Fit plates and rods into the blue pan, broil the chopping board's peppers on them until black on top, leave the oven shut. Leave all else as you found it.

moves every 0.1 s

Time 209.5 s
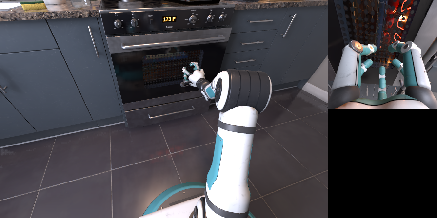C541 R542605462472500596569430520055t500464646i534489646m521529647r479529646l466489646e545548319 E484541

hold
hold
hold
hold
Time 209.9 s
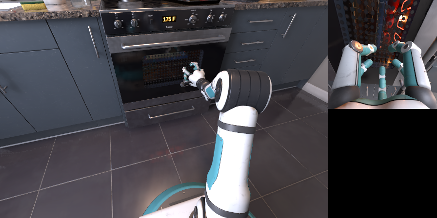C541 R542605462472500596569430520055t500464646i534489646m521529647r479529646l466489646e545548319 E484541

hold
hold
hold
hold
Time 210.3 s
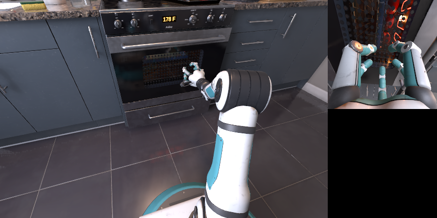C541 R542605462472500596569430520055t500464646i534489646m521529647r479529646l466489646e545548319 E484541

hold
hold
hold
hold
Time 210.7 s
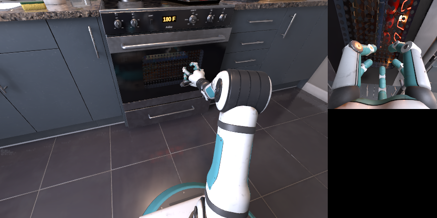C541 R542605462472500596569430520055t500464646i534489646m521529647r479529646l466489646e545548319 E484541

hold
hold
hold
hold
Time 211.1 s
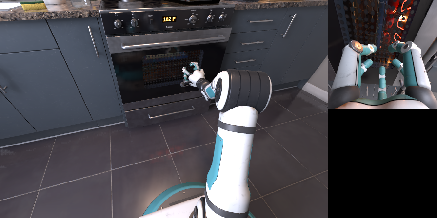C541 R542605462472500596569430520055t500464646i534489646m521529647r479529646l466489646e545548319 E484541

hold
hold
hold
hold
